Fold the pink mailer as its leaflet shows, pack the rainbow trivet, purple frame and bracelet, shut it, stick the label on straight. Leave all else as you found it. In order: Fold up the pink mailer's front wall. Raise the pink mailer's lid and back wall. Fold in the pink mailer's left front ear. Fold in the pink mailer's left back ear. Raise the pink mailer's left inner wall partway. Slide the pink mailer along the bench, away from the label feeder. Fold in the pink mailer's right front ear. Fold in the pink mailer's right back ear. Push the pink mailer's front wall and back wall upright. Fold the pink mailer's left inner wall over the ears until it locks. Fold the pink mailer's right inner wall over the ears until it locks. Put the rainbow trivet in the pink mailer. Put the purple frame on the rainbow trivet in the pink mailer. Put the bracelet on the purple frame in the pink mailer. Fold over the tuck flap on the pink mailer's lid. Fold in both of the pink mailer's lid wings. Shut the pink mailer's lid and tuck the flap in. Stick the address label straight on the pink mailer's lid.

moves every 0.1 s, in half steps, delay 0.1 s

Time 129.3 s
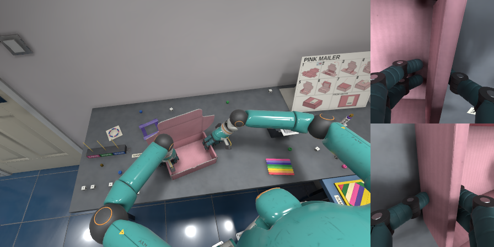C556 R518703352452588492420453464005t500488643i512510644m488511644e619647343 L468706335491599508408495460024t500521645i512480646m488480646e444632263

R494504498505500481500
R492504499510502474500
R492504499511502472500
R494506500512502470500
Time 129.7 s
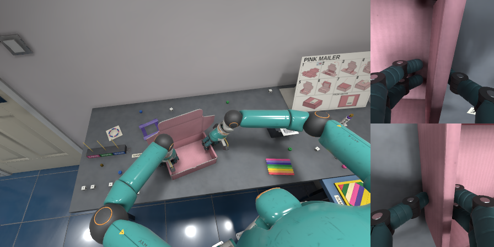C556 R517704352468595498413469462005t500488643i512510644m488510644e611642343 L468706335491599508408495460024t500521645i512480646m488480646e444632263

R494508500510504469500
R494508500510504469500
R496510499512502470500t500519491i500491497m500485493
R498508499507502477500t500509496i500496499m500493497
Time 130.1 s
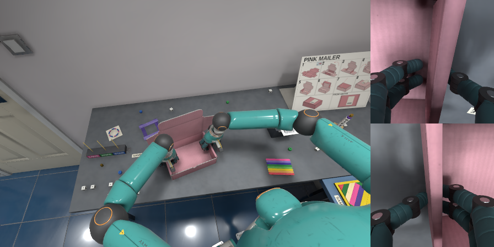C556 R517704352489599507408492462004t500488643i512509643m488509643e598637341 L468706335491599508408495460024t500521645i512480646m488480646e444632263

R499506497499502485500t500500499i500501501m500501501
R501506496494500489500t500499500i500502501m500502501 Li500475505
R502502494493500491500t500499500i500503500m500503501
R501474498494500493500t500499500
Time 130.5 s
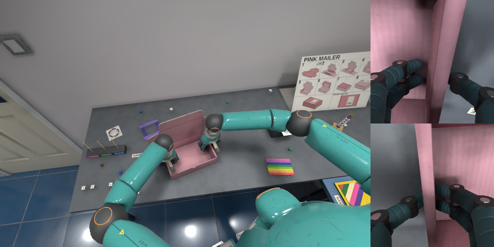C556 R518704351497600504407499462008t500486644i512511644m488511644e593636340 L468706335492599508408496460024t500521645i512480646m488480646e444632263

R500438500e497460507
R503424503t500500499e506452513
R509432505
R514462508i500502501m500502500
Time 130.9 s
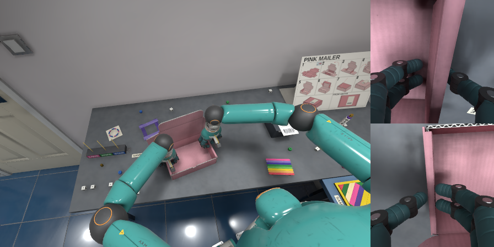C556 R519690351499600503407500462010t500485643i512512644m488512644e594628342 L468706335492599508408495460024t500521645i512480646m488480646e444632263

R517486511t500497501i500504501m500504501
R514508508t500496502i500505502m500505502
R504520506t500496502i500505502m500505502
R499522502
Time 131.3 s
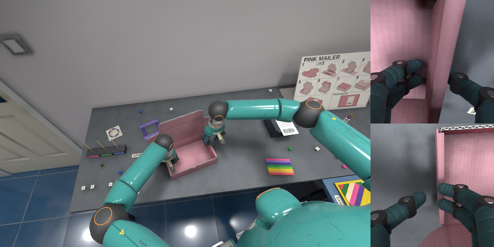C556 R521690352499600503407500462017t500482645i512516645m488516646e597628343 L468706335492599508408495460024t500521645i512480646m488480646e444632263

R497518501t500498501m500503501
R499520502i500503502
R499526502i500504502
R499530502i500505503m500504502
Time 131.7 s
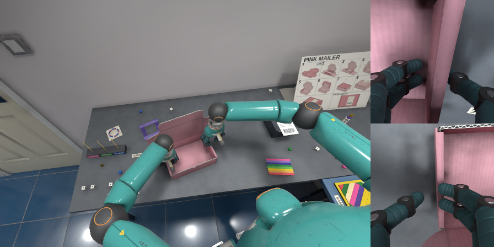C556 R521691352498600503407499462018t500480645i512515644m488515645e597629343 L468706335491599508408495460024t500521645i512480646m488480646e444632263

R501536503i500507503m500506502
R503534503i500508504m500507503 Li500476505
Ri500510506m500509504
Ri500512507m500511505
Ri500513507m500512505
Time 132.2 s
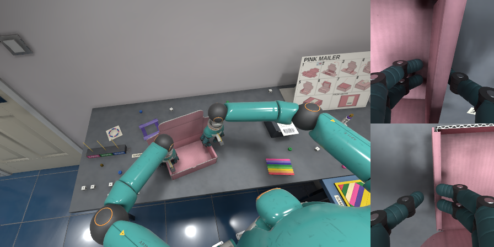C556 R520691352497600502407498462016t500480645i512513643m488514644e597629342 L468706335492599509408496460023t500521645i512480646m488480646e444632263

Rt500498500i500517507m500515505 Lt500502500i500474505m500498500
R507514505t500496500i500521507m500519505 L500508494499502497500t500503500i500471504m500497500
R508488507i500523507m500520505 L497488490500504494500t500502500i500472505m500498500
R506464507505502498500i500522506 L497462490503504493500t500505500i500470502m500495500
R507442505i500511502m500498499 L495438496i500486499
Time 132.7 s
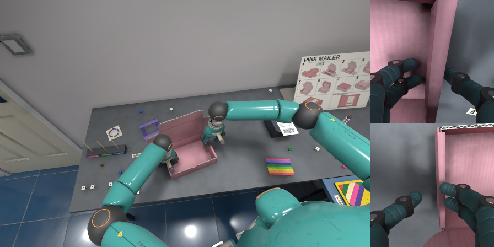C556 R522690353498600502407499462031t500477646i512523648m488528648e597629343 L468705334494600508408498461034t500523645i512465650m488478647e443631262

R536450501503492499500i500493498m500492498 L497426497503502499500i500512497e491456490
R575480501501480498500i500488497m500491498e574482520 L501432496i500521497e495458496
R598500506498474499500i500490497 L508436495496502499500i500520497
R606502504498474499500 L519436490494504498500
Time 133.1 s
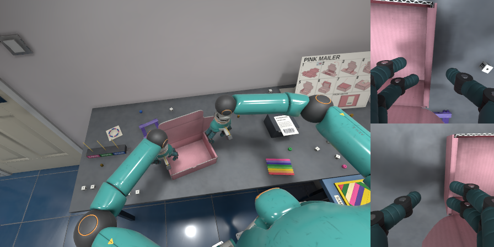C556 R532681354498600505411501454032t500476645i512527648m488525647e612623348 L467688333496599510407500463040t500527646i512466648m488474647e440621259

R605508500497474497500i500498499 L537448478489510496500
R606506502497472497500 L551458468483516494500
R606506504496472499500 L544474474485514494500i500501500
R606506502498474499500
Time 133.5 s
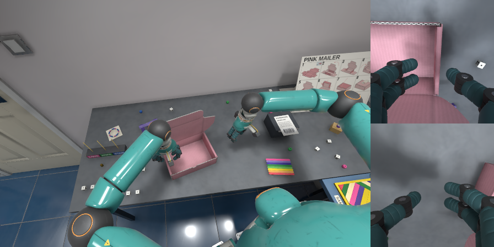C556 R552681354498600504421501439030t500476645i512524647m488523647e629623348 L474678329499600504405500470036t500527646i512473647m488474647e440617260

R606506502499474497500 L505504498
R604504502497472497500
R604504502497472497500e592476467
R606506502499474497500
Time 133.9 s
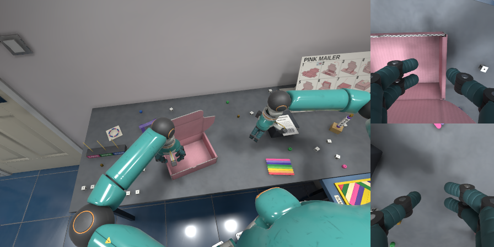C556 R578681355498600502437501422030t500476645i512524647m488523647e657619342 L477676327500600501404500472036t500527646i512474647m488474647e441617261

R606506504499474497500
R606506502497472497500
R606504502499472497500
R606502504498472499500
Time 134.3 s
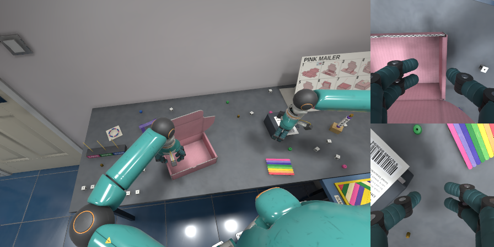C556 R598682356499600502451501413030t500476645i512524647m488523647e671615334 L477676327500600501404500472036t500527646i512474647m488474647e441617261

R604502502498474499500
R606504502499474497500
R606504502499472497500
R606502504499472497500
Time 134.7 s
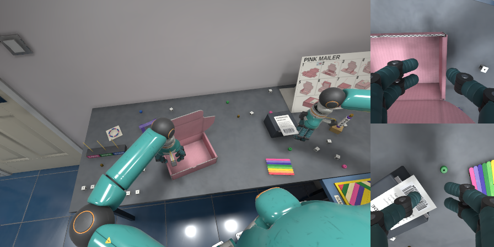C556 R621682357499600501470500405030t500476645i512524647m488523647e686607320 L477676327500600501404500472036t500527646i512474647m488474647e441617261

R606502504499472497500
R604502504499472497500
R575502501499480497500
R530502501
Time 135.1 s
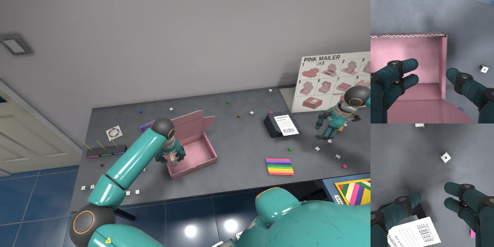C556 R647682358500600500492500400030t500476645i512524647m488523647e694596305 L477677327500600501404500472036t500527646i512474647m488474647e441617261

R504502500
hold
R500500500
Rt500495501i500503501m500504501
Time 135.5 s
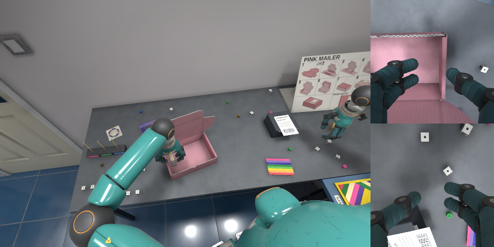C556 R648683358501600500494500400030t500476645i512524647m488523647e694596305 L477677327500600501404500472036t500527646i512474647m488474647e441617261

Rt500482505i500517504m500518504
Rt500466504i500533503m500533503
Rt500456499i500539500m500539500
Rt500466496i500536496m500535496
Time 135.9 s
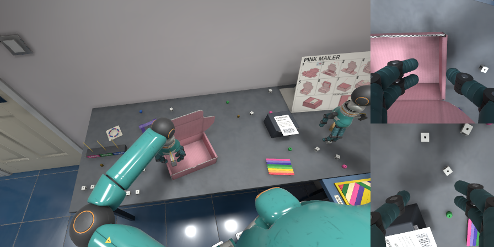C556 R648683358501600500494500400088t500446650i512551651m488551651e694596305 L477677327500600501404500472036t500527646i512474647m488474647e441617261

Rm500523496
Rt500490497
hold
hold
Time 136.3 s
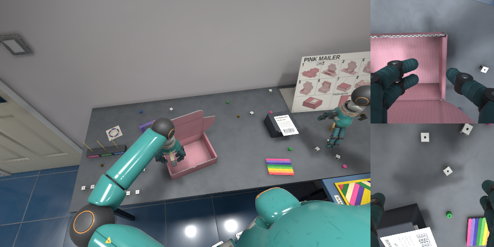C556 R648683358501600500494500400126t500425646i512573647m488574647e694596305 L477677327500600501404500472036t500527646i512474647m488474647e441617261

Rt500499500 Lt500501500i500499500m500498500
Lt500511503i500489503m500489503
Rt500501500 Lt500527505i500473504m500473504
Lt500540501i500460501m500460501
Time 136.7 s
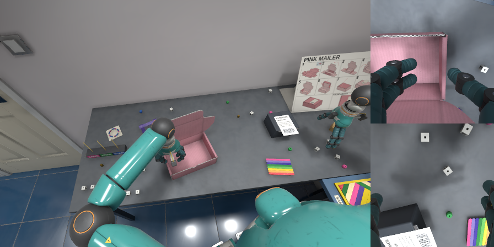C556 R648683358501600500494500400126t500424645i512573647m488574647e694596305 L477677327500600501404500472056t500537649i512464650m488464649e441617261

Lt500537497i500462497m500462497
Lt500523496
Lt500513497
hold
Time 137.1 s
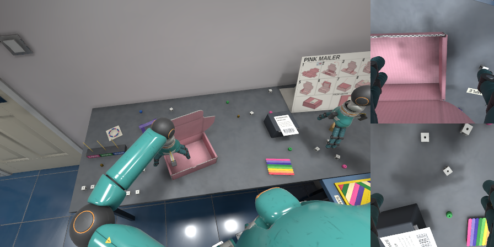C556 R648683358501600500494500400126t500425645i512573647m488574647e694596305 L477677327500600501404500472126t500572647i512428647m488429647e441617261

Lt500503499
hold
Lt500499500 B499504500
B497510500
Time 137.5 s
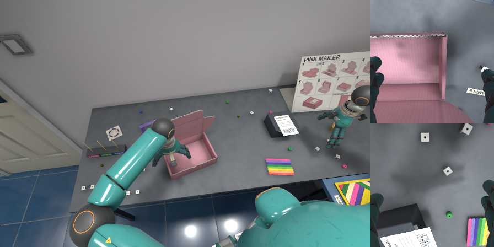C556 R648683358501600500494500400126t500425645i512573647m488574647e694596305 L477677327500600501404500472126t500576646i512426647m488427647e441617261

B495516500
B494521500
B492525499
B491529499
